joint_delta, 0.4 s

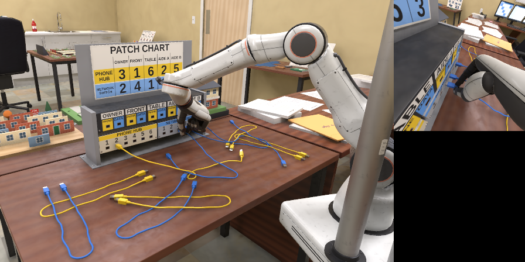R joints -49 31 86 -70 81 119, 617 379 66, 35 16 -92, 41 -91 0, 0, tips 21 55 176, 24 77 178, 9 61 100, -14 57 90, -30 56 81. Torso joints 330. Base. Camera -505 655 508, 90 -26 -36, -27 -96 2

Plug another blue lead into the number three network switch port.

R502507486500504493500t503530488i505469486m500500493r500501493l500502495 B500500500
